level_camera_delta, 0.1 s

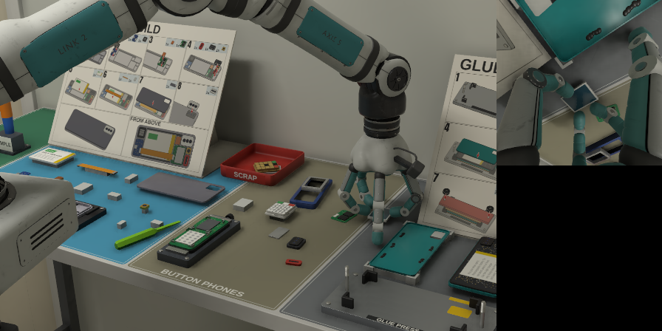R 202 633 1270, 0 100 0, -88 0 48, 34, tips 0 -26 133, 98 -32 140, 14 20 133, -14 20 133, -99 -32 140. Base. Camera 644, -2 39 92, 100 4 0

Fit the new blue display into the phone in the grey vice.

R500492500500500500485t500504498i499500500m500497499r500497499l501500501 B500500500
